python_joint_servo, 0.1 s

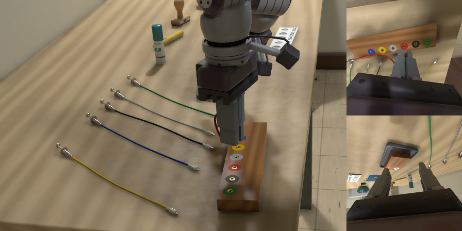R joints 4 54 48 59 50 -29 -20, 576 -304 81, 54 -40 -74, 60 80 0, 63. L joints -29 60 27 64 -1 28 22, 465 -35 80, 1 0 -100, 13 99 0, 6. Torso joints 847. Camera 189 667 489, 42 -79 -44, -90 -42 -10
right.servo_j([0.064, 0.948, 0.841, 1.034, 0.874, -0.497, -0.358])
right.gripper.move(0.063)
left.servo_j([-0.509, 1.039, 0.474, 1.125, -0.010, 0.496, 0.383])
left.gripper.move(0.006)
torso.move(0.847)

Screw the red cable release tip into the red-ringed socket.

right.servo_j([0.141, 0.780, 1.085, 0.997, 0.306, -0.487, -0.117])
right.gripper.move(0.072)
left.servo_j([-0.509, 1.035, 0.474, 1.127, -0.010, 0.495, 0.384])
left.gripper.move(0.000)
torso.move(0.846)
